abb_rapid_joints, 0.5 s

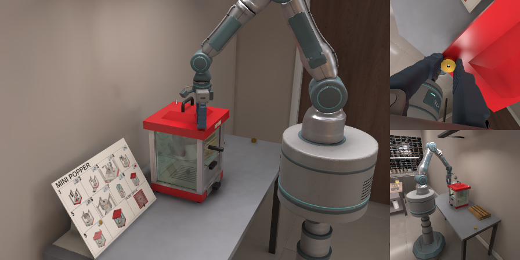R joints -29 22 118 0 39 165, 434 227 363, 1 0 -100, 70 -71 0, 27. Torso joints 310. Base. Camera -487 1380 959, 59 -71 -39, -77 -64 0
MoveAbsJ [-29.4,22.1,118.4,-0.2,38.9,164.8], vmax, fine, tool0;
g_MoveTo 26.7;
Set_torso [309.9];
Set_base [0.0,0.0,0.0];

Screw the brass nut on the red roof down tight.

MoveAbsJ [-29.3,22.0,118.3,-0.2,39.3,164.7], vmax, fine, tool0;
g_MoveTo 37.8;
Set_base [0.0,0.1,0.0];
